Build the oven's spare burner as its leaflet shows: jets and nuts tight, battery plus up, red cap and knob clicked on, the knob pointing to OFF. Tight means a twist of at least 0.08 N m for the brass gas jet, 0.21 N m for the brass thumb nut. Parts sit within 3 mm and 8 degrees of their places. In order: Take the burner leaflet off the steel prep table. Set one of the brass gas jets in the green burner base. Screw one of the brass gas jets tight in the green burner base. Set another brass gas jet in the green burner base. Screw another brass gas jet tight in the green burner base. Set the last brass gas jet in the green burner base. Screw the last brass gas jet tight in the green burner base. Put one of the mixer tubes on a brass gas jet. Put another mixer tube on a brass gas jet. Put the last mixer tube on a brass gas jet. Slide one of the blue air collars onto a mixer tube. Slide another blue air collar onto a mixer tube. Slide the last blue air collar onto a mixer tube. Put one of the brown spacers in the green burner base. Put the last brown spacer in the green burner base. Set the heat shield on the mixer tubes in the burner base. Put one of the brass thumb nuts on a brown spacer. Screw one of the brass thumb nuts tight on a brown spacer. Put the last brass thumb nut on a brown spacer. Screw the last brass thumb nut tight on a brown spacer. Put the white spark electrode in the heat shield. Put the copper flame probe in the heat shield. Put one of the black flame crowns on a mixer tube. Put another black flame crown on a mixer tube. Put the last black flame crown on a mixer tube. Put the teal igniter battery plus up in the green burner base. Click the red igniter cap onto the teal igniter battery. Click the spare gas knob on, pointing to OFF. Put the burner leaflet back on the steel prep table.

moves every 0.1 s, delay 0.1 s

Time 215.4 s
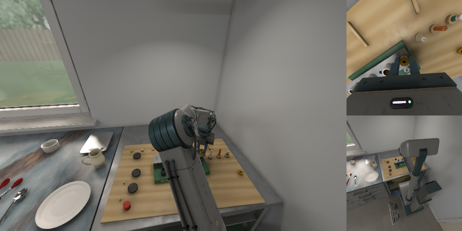C529 R541636388500600500591500458025e497550317

hold
hold
R501500500500500500500
hold
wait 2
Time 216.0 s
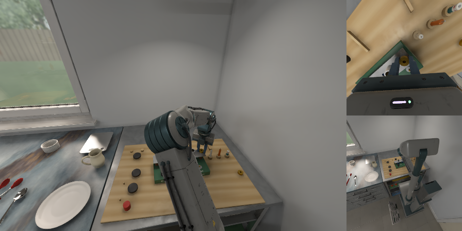C529 R540636388500600500590500456025e496550317

R500500500
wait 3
R501500500500500500510
hold
R500500500
hold
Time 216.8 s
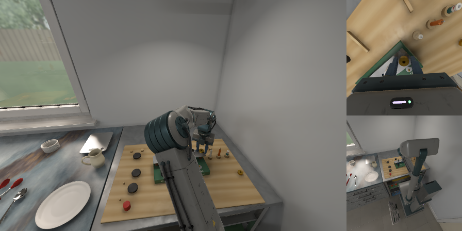C529 R541636388500600500590500456035e496550317

R500500500500495500500
R501501499500474500500
R501501499500451500500
R501500499500439500500
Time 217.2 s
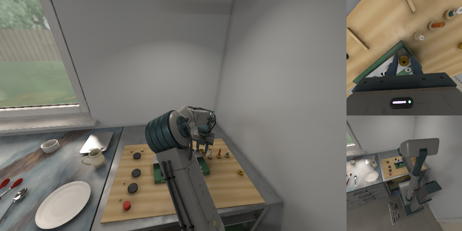C529 R541636388500600500597500477035e500548316

R501500500500437500500
R500500500500437499500
R500500500500437499500
R500499500500436500500
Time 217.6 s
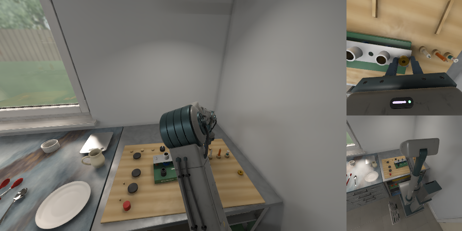C529 R541636388500600500580500560035e508543313

R500499500500436500500
R500500500500437500500
R499500500500437500500
R500500500500437500500
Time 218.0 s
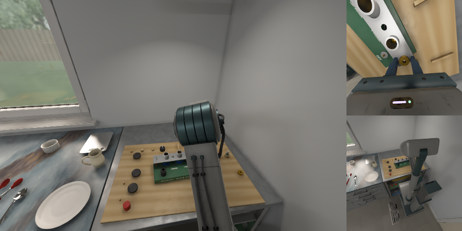C529 R541636388500600500504500600035e516540312

R500499501500437500500
R500500500500437499500
R500500500500437499500e510498499
R500500500500436500500
